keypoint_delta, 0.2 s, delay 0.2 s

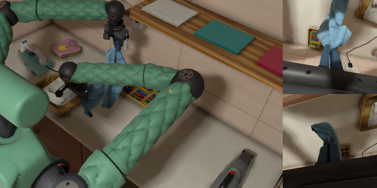R -179 1080 1113, 21 94 26, -78 0 63, 4. L -36 909 1290, 9 99 12, -78 0 62, 4. Base. Camera 1340, 6 68 73, 100 -8 0

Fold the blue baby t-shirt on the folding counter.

R472456528476509479483509474 L474510533504499510511498504 B500500500
